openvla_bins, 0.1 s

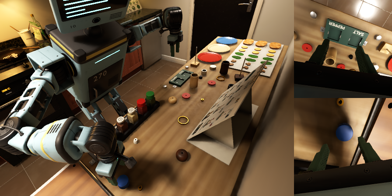R -105 271 575, 11 76 63, -24 64 -73, 64. L 180 -291 1009, 12 77 63, 55 -58 60, 58. Base. Camera 1479, -10 -76 -64

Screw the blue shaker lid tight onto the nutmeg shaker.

130 133 130 127 126 125 148 128 128 128 128 128 128 135 128 128 128
